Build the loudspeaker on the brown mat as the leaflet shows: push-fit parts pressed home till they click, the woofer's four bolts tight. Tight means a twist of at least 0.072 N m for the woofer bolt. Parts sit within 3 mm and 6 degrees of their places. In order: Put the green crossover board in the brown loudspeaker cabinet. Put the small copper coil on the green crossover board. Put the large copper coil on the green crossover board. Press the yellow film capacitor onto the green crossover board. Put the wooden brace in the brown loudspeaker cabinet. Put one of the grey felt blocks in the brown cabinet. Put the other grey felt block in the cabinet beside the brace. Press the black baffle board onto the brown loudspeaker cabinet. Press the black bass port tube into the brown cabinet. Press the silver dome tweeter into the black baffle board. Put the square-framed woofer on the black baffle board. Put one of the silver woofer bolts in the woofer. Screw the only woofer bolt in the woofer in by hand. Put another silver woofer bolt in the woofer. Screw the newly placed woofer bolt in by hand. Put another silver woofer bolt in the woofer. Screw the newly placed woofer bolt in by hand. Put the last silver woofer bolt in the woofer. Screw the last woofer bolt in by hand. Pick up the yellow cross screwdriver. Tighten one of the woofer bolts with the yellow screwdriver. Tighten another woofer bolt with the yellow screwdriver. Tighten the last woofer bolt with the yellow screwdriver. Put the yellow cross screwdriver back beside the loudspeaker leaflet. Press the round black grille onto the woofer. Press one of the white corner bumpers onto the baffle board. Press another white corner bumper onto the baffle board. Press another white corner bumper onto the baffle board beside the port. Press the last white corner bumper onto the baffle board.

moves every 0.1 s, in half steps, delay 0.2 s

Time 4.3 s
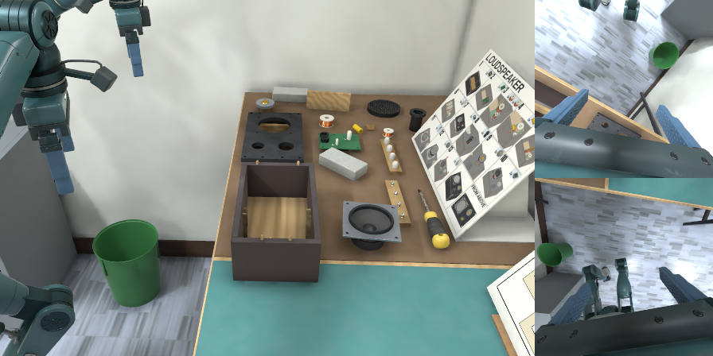C534 R426594395500600500534500406110e416573329 L425592498500600500466500594110e364571524

hold
R500494500 L500494500
R500482500e500482500 L500480500e500482500
R500464500e500464500 L500464500e500464500
R500452500e500454500 L500454500e500454500
R500450500e499454503 L500450500e501454497
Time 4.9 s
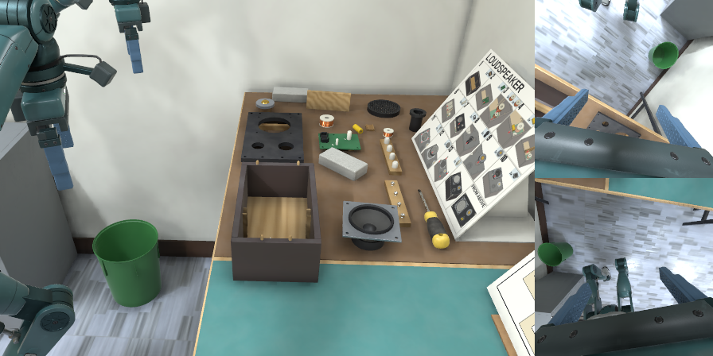C534 R426588395500600500534500406110e416569329 L425587498500600500466500594110e364567524

R500454500e501456502 L500454500e501456497
R500462500e500460500 L500460500e500460500
R500470500e501464497 L500470500e498464505
Re500478496 L500486500e498480505
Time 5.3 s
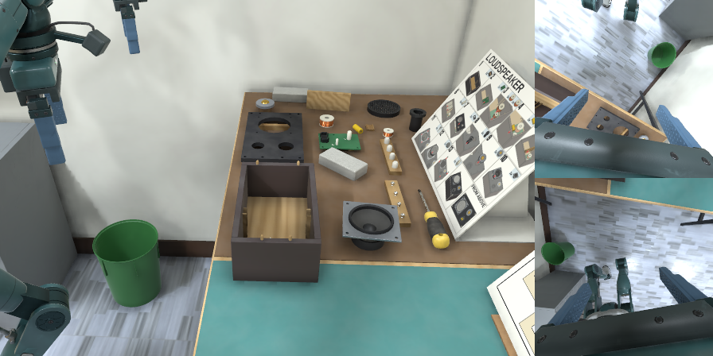C534 R426579395500600500534500406110e416560329 L425578498500600500466500594110e364557524

hold
R500500500
hold
hold
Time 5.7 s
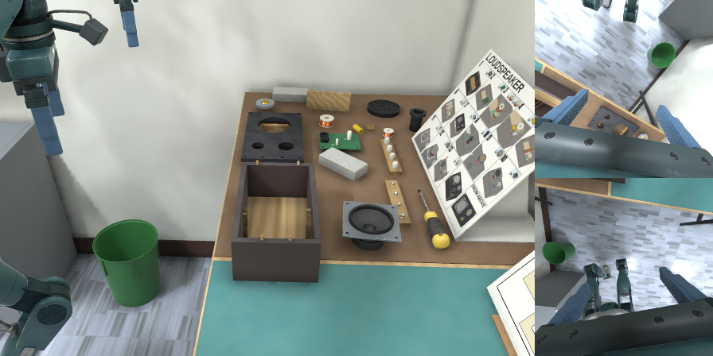C534 R426578395500600500534500406110e416557329 L425576498500600500466500594110e364555524

hold
B504501496
B512504487
B522507476
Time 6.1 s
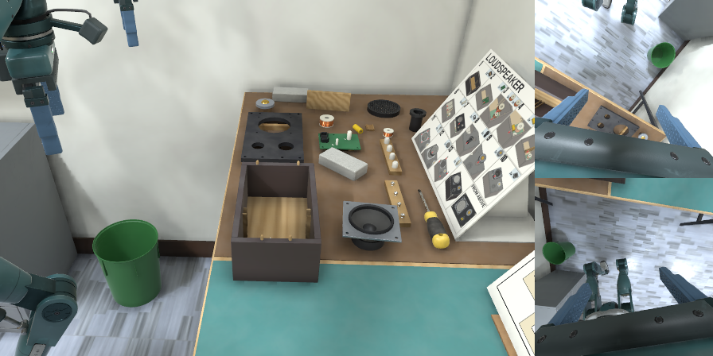C534 R426577395500600500534500406110e416557329 L426576498500600500466500594110e365554524

B532509467
B540511458
B547513450
B554515443
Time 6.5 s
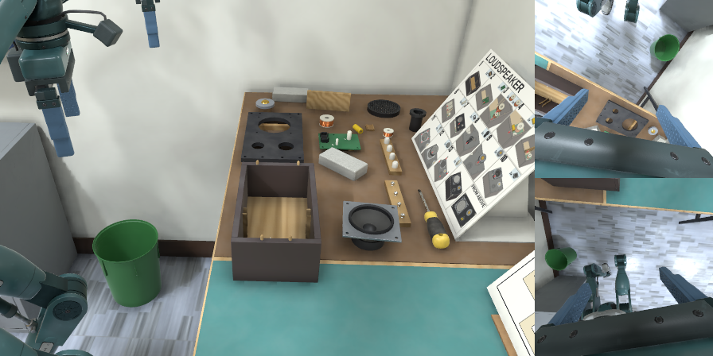C534 R437577392500600500523500403110e418557328 L448576495500600500477500597110e386554528

B559516439
B562517435
B565517431
B565517430
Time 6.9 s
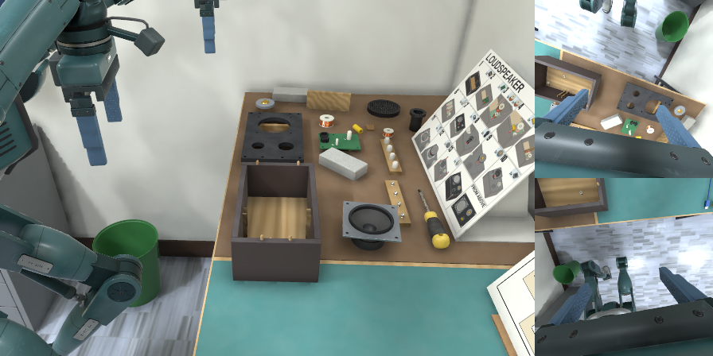C534 R451577387500600500507500400110e423557326 L479576486500600500493500600110e427554529

B565517431
B563516434
B561515436
B556515441
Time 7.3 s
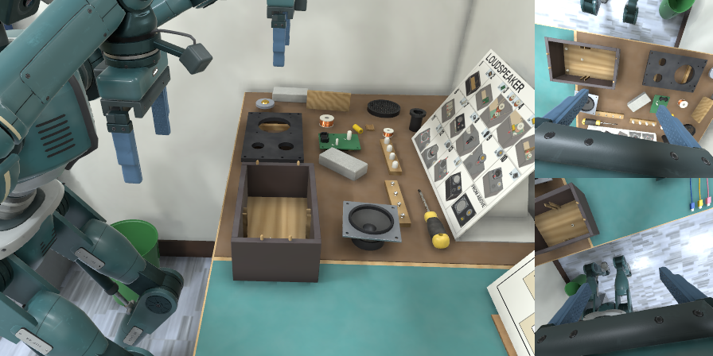C534 R469578375500600500483500401110e427557323 L520576465500600500517500599110e474554520

B549514448
B542512455
B534510464
B525507473
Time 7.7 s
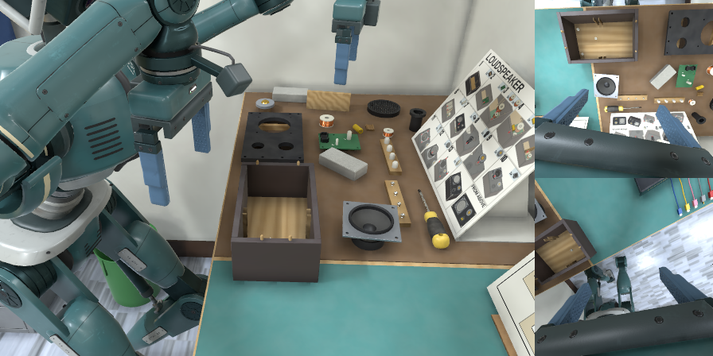C534 R479578366500600500470500405110e430557320 L541576449500600500530500595110e508554507

B516505482
B507502492
hold
hold
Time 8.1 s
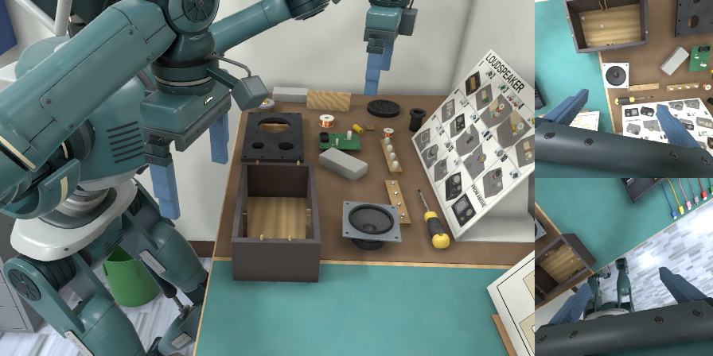C534 R482578362500600500464500407110e431557318 L549576440500600500536500593110e519554500

hold
hold
R498506481 L502516523500494500460e495498531
R494514459e472512487 L503534549500488500460e489496561
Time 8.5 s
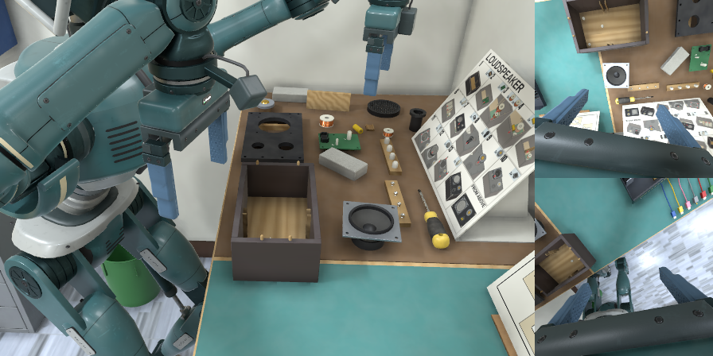C534 R482578362500600500464500407110e430557318 L549576441500600500535500594110e519554501

R492520440e458518482 L505548573500482500460e479496583
R490522427e453522480 L507558585500478500460e476506591
R490524423e454524482 L508562591500478500460e479524592
R490524427e457522485 L508564591500478500460e480536584
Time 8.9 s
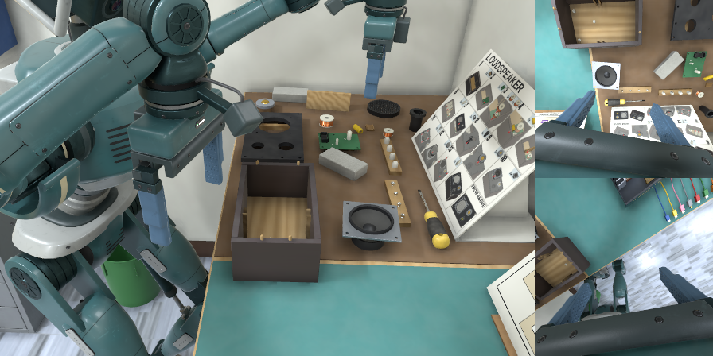C534 R480582348500600500464500407110e423561315 L550588457500600500521500598075e515554517

R494518445500500500500e469516490 L508564591500478500460e477540579
R496512462 L508564593501476502468
R498506481 L508562591501476502500
L508562591500478500500
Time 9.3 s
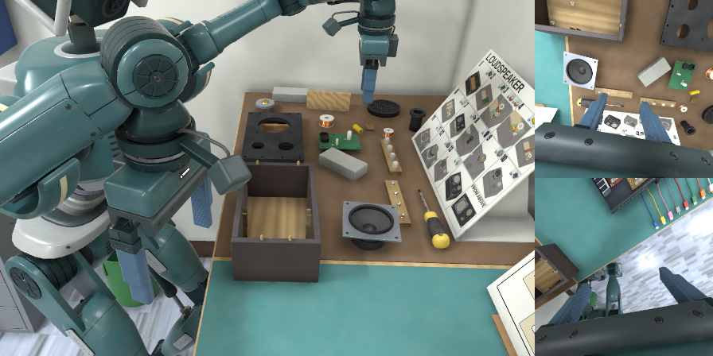C534 R478586337500600500464500407110e416564312 L551600475500600500506500600044e510563535

L508562591500478500500
L508564591500478500500
R500500500 L508564593500476500500
L509562591500476500500
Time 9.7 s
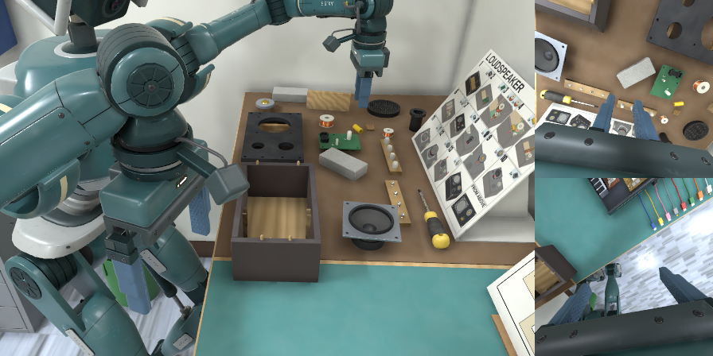C534 R478586336500600500464500407110e415565312 L553616498500600500487500599030e502573548

L508562591500478500500
L508562591502478499500
L508562591502478499500
L509558584500478500500
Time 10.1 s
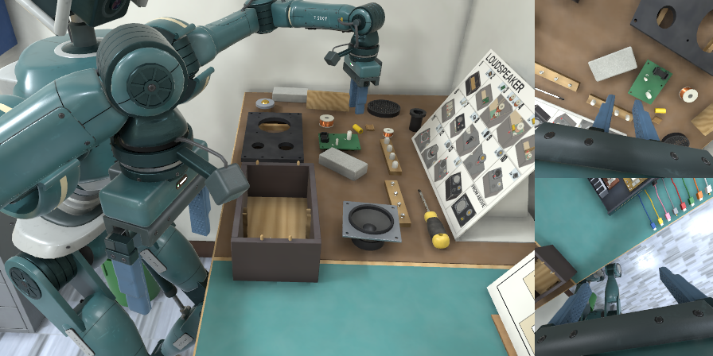C534 R478586336500600500464500407110e415565312 L554628515500600500472500596030e493581557

L505546568500482500500
L503534549502488499500
L501518526
L502504508500498500500
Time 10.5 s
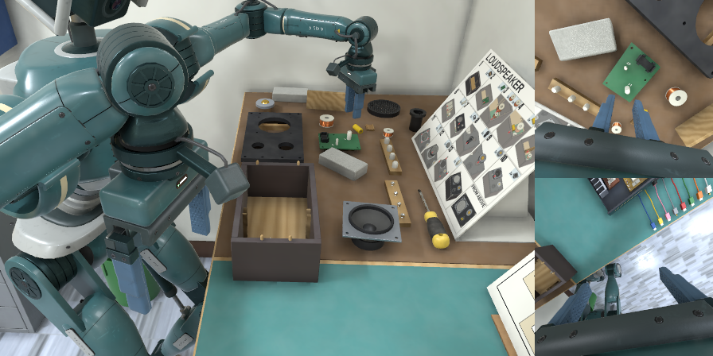C534 R478586336500600500464500407110e415565312 L555638530500600500460500592030e487585561

hold
hold
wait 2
L500526496
L498550492
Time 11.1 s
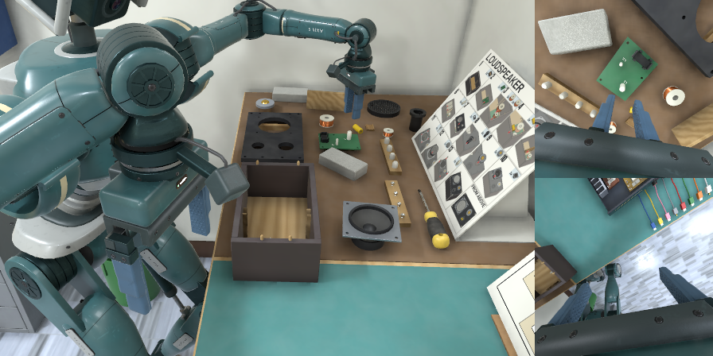C534 R478586336500600500464500407110e415565312 L555639531500600500459500591030e487585561

L497560495
L498556496
L499548498
L499540498
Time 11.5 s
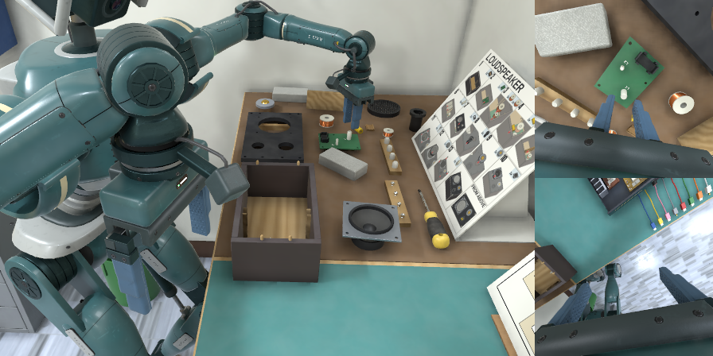C534 R478586336500600500464500407110e415565312 L555649530500600500459500591030e488586561

L500522500
L500508500
hold
hold
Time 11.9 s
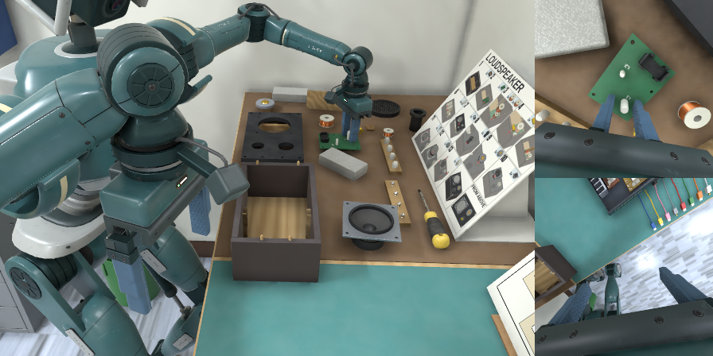C534 R478586336500600500464500407110e415565312 L555656530500600500459500591030e488586560

hold
hold
hold
L498500501
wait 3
L500500500500502500470
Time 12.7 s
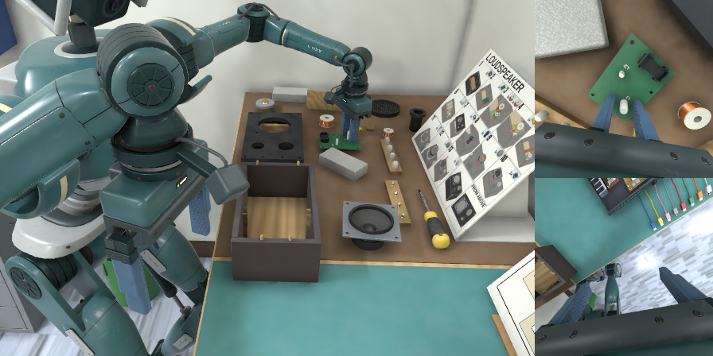C534 R478586336500600500464500407110e415565312 L555656530500600500459500591030e488586560

hold
hold
hold
hold
hold
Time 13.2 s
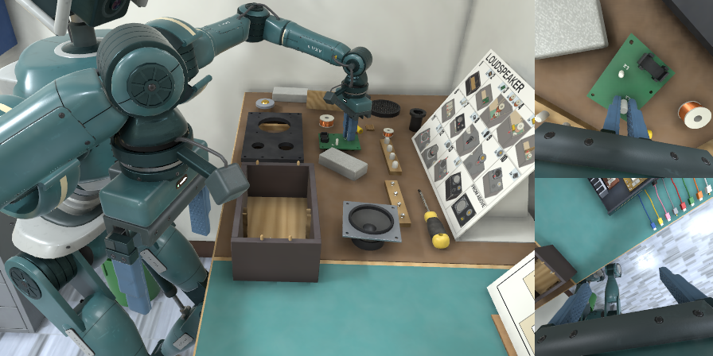C534 R478586336500600500464500407110e415565312 L555656530500600500460500592011e488586560

L500486500
L500460500
L500432500
L500410500
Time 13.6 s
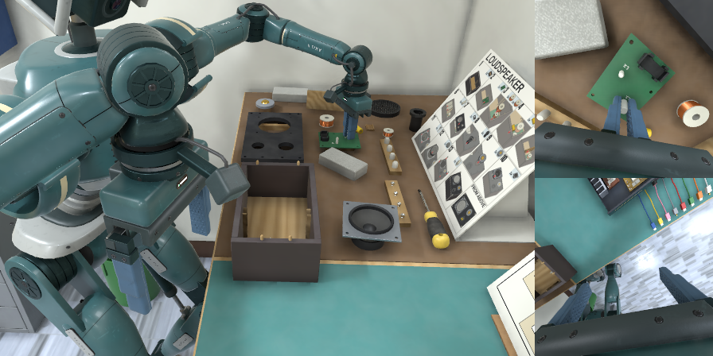C534 R478586336500600500464500407110e415565312 L555650530500600500460500592011e487586561

L499404494
L494412483
L485434463
L476458440
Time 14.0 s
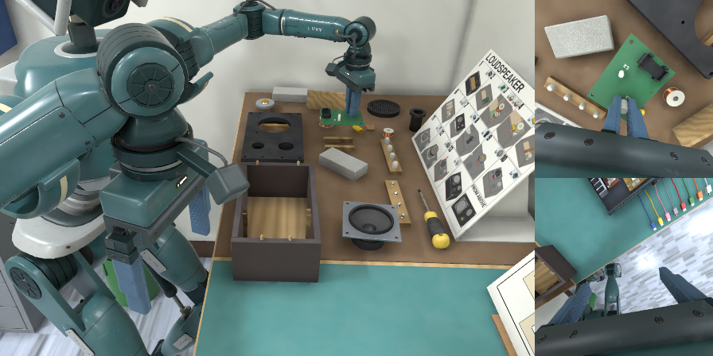C534 R478586336500600500464500407110e415565312 L554631528500600500460500591011e487584561

L470480421e513486490
L466494408e520484486
L463500402e526482481
L463504402
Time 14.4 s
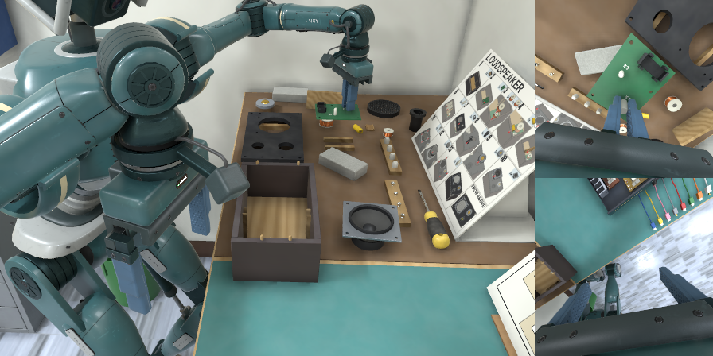C534 R478586336500600500464500407110e415565312 L548627512500600500460500592011e490582559

L463502402
L460502401
L461502403
L462502401e546472452
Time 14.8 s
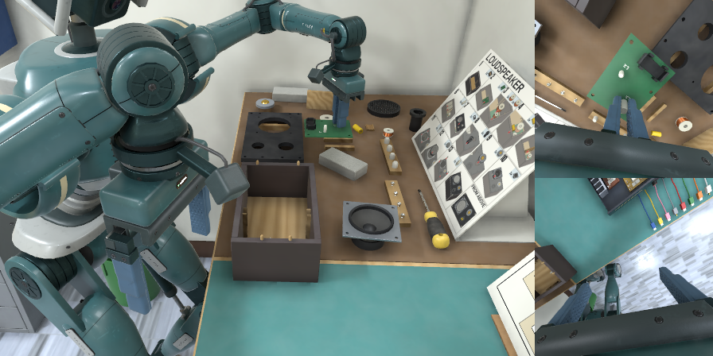C534 R478586336500600500464500407110e415565312 L539627488500600501460499591011e498578553

L463502402
L463500402
L462502401498498501500
L460502401
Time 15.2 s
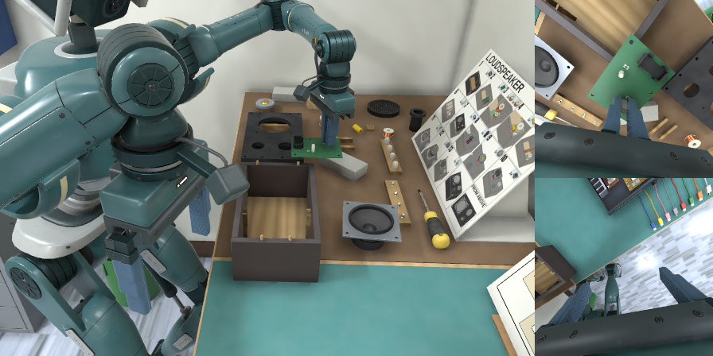C534 R478586336500600500464500407110e415565312 L532628469500600501460499591011e509572540

L460502401
L463502402e537478410
L463502402e531478406
L463500402e525482402
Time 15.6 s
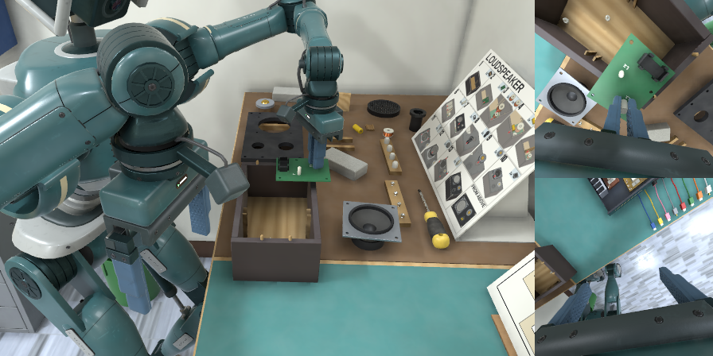C534 R478586336500600500464500407110e415565312 L524628448500600501459499591011e519568522

L463500402
L464500404
L468502418
L476502439
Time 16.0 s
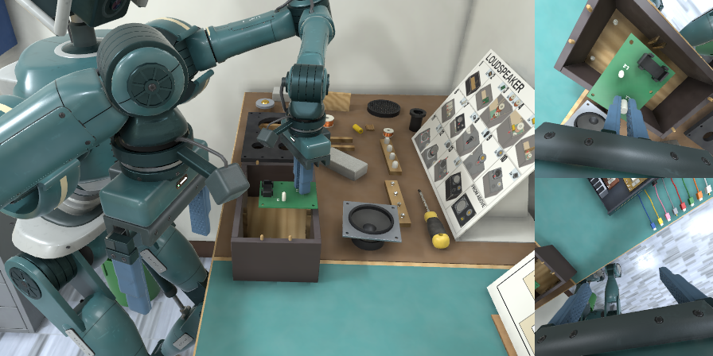C534 R478586336500600500464500407110e415565312 L516628426500600500459500591011e523565500

L485500463
hold
hold
hold
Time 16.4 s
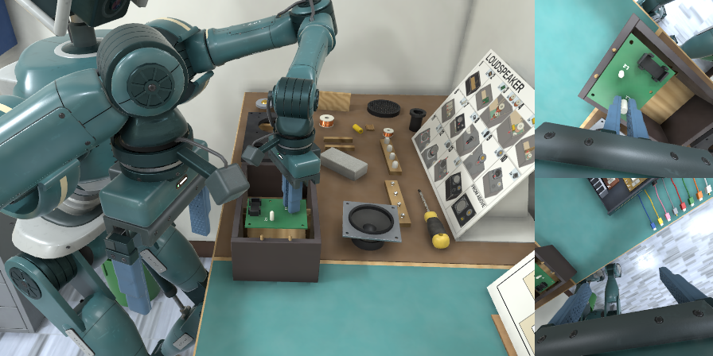C534 R478586336500600500464500407110e415565312 L512629417500600500459500591011e524565491

L500500500
L500504500
L500524504
L500548509
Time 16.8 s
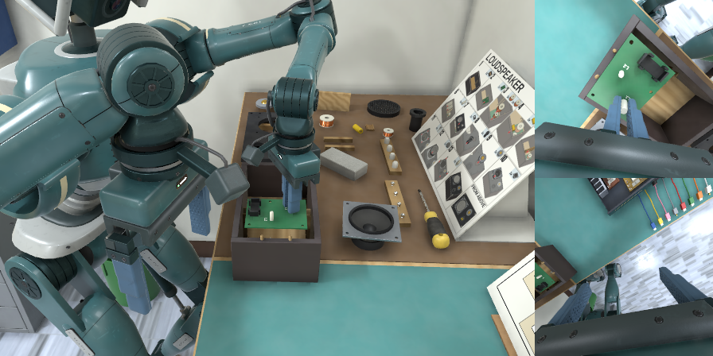C534 R478586336500600500464500407110e415565312 L513629417500600500459500591011e524566491

L502574508e507530501
L502586504
L500574500
L498554501
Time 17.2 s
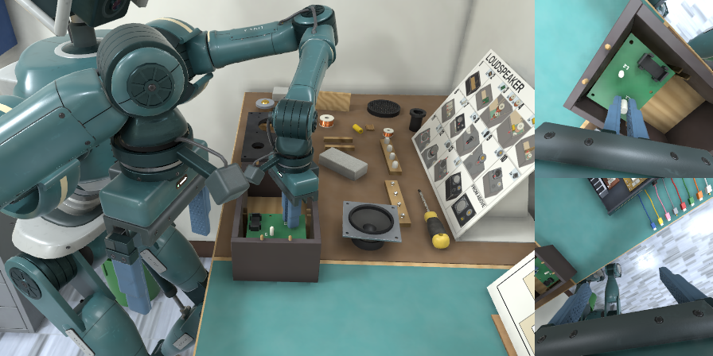C534 R478586336500600500464500407110e415565312 L513643419500600500459500591011e525572491

L498526501
L500508500
hold
hold
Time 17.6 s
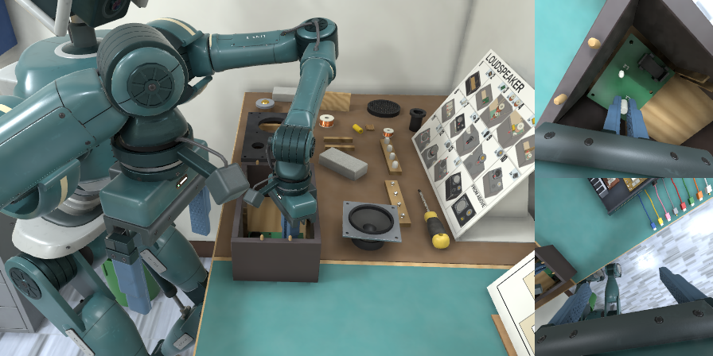C534 R478586336500600500464500407110e415565312 L513651419500600500459500591011e526576490

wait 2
L500500500
hold
L500502500
L500506500
L500510500
L500510500
L500508500
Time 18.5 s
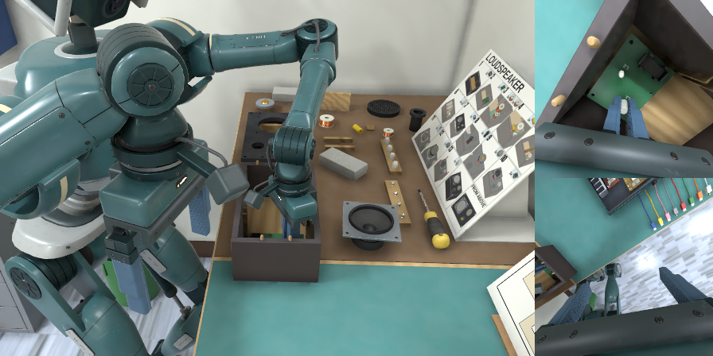C534 R478586336500600500464500407110e415565312 L513652419500600500459500591011e526577490

L500508500
L500508500
L500508500
L500508500
